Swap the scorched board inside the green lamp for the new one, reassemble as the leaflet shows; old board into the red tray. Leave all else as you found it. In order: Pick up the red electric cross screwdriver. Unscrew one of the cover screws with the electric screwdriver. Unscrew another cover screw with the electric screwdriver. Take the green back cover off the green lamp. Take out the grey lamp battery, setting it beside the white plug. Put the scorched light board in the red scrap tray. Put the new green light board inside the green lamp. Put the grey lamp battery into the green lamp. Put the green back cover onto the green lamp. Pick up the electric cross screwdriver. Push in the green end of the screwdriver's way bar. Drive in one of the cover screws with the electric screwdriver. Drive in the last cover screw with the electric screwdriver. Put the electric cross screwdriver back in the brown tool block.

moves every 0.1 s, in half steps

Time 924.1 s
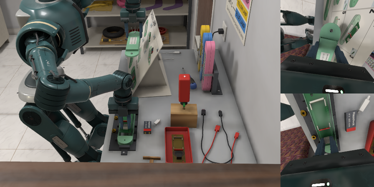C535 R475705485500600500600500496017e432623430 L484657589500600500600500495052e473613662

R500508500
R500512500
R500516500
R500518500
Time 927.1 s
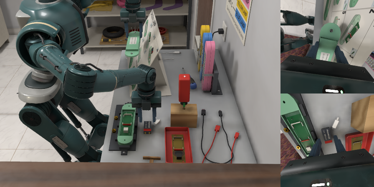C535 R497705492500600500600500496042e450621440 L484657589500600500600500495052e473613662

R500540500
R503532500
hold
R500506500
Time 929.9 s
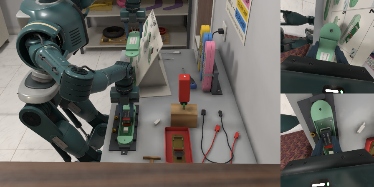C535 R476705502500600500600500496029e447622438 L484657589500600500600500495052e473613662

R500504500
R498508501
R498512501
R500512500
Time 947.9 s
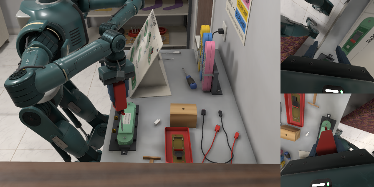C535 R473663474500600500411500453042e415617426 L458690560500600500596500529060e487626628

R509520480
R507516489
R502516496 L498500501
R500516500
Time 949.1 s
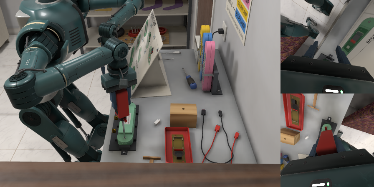C535 R475668471500600499411500453042e415618426 L457690560500600500596500529060e487627628

hold
hold
hold
hold
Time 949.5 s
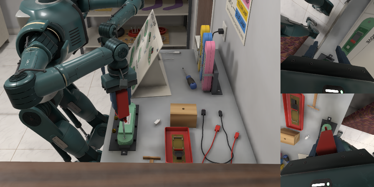C535 R475668471500600499412500453042e415618426 L457690560500600500596500529060e487626628

R500526500
hold
hold
hold
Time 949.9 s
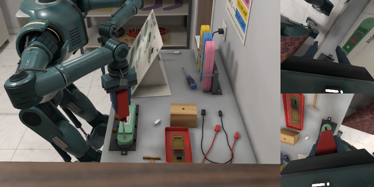C535 R475668471500600499411499453042e415618426 L457690560500600500596500529060e487626628

R499526498
hold
hold
hold
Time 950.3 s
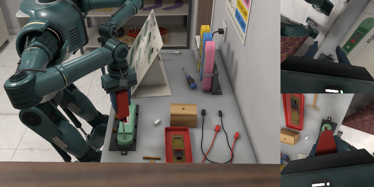C535 R475668471500600499411500453042e415618426 L457690560500600500596500529060e487626628

hold
R499526498
hold
hold
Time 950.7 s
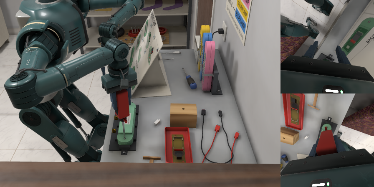C535 R475669471500600499413499451042e415618426 L457690560500600500596500529060e487626628

R499526498
hold
hold
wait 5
R500524497503502500500
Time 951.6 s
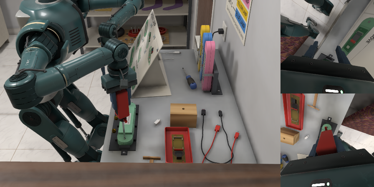C535 R475669471500600499412500452042e415618426 L457690560500600500596500529060e487626628

R500512497503496500500
R499502498503488500500
R499498498502476499500
R498494501500468500500
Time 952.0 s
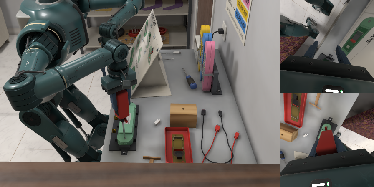C535 R475668470500600500417500444042e414619426 L458690560500600500596500529060e487626628

R498488501500478500500
R501484502500492500500
R500488500
R500494500
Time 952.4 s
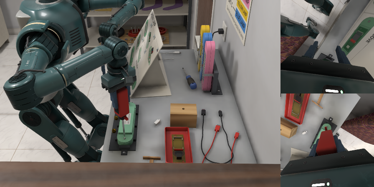C535 R475666471500600500423500436042e415618426 L458689560500600500596500529060e487626628

hold
hold
R500492500
R500484503
R499486521500502500500e514482504
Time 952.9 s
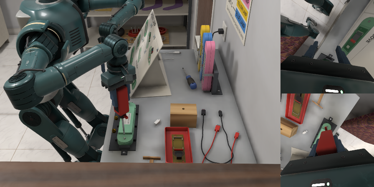C535 R475664471500600500423500436042e415618426 L458690560500600500596500529060e487626628

R499494541500504500500e527472509
R500496564500506500500e541462513
R499496580500508500500
R498496591500510500500
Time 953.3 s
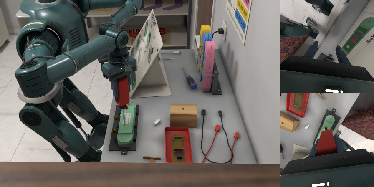C535 R475664486500600500420500440042e423610429 L458690560500600500596500529060e487626628

R499496595500510500500
R498496598502510499500
R500496600502510499500e576450554
R497496599501510502500e576450564
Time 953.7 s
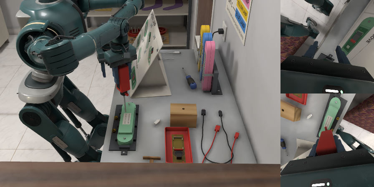C535 R475663507500600499416500446042e440600438 L458690560500600500596500529060e487626628

R498494598501510502500e573454570
R500496587502510499500e563464570
R500496574502508499500
R499496557503506500500
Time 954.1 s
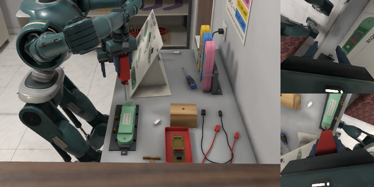C535 R475663524500600500412500452042e454592452 L458690560500600500596500529060e487626628

R500496538
R501498520500502500500
hold
hold
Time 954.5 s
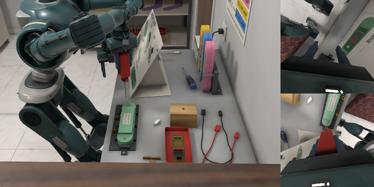C535 R475662528500600500412500453042e457590457 L458690560500600500596500529060e487626628

hold
hold
hold
R509506488
R515514478
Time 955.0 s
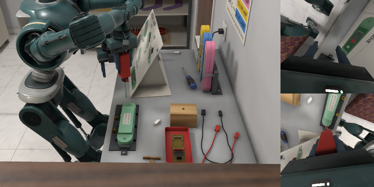C535 R475663528500600500412500453042e457591456 L458690560500600500596500529060e487626628

R515518478
R510516487
R503516495
R502516499
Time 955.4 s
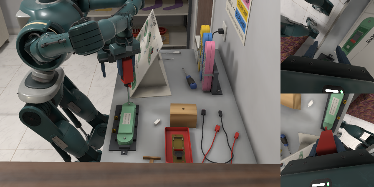C535 R477667524500600500412500453042e456594454 L458690560500600500596500529060e487626628

R500518500
R500526500
R500528500
hold
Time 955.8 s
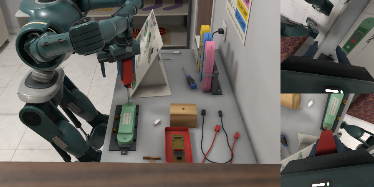C535 R477668524500600499412499453042e457594454 L457690560500600500596500529060e487626628

hold
hold
hold
R500526497
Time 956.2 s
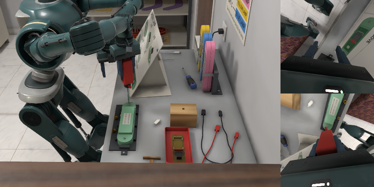C535 R477668524500600499412499453042e457594454 L457690560500600500596500529060e487626628

hold
hold
R502526499
hold
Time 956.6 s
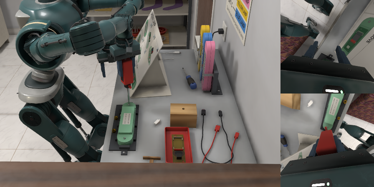C535 R477668524500600499412499453042e457594454 L457690560500600500596500529060e487626628

hold
hold
R499526498
hold
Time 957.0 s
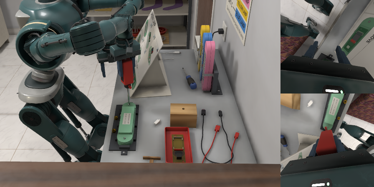C535 R477668524499600499412499453042e457594454 L457690560500600500596500529060e487626628

hold
R502526499
hold
hold
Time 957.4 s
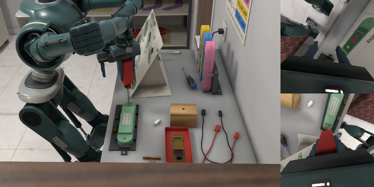C535 R477669524500600499412499453042e457594455 L457690560500600500596500529060e487626628

R500526497
hold
hold
R499526498
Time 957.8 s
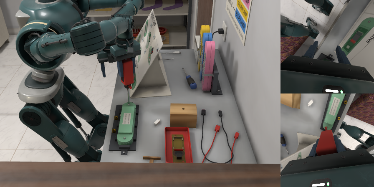C535 R478669524499600499413499451042e458595454 L457690560500600500596500529060e487626628

hold
hold
hold
hold
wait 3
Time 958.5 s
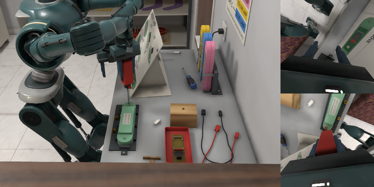C535 R477669524500600499413499452042e457595455 L457690560500600500596500529060e487626628

R500512497502498499500
R500502497502488499500
R502498499502476499500
R500494500500468500500
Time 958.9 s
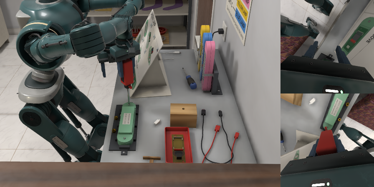C535 R477668524500600500419500441042e457595454 L458690560500600500596500529060e487626628

R500488500500478500500 L500500500
R500484500e494488499
R500488500
hold
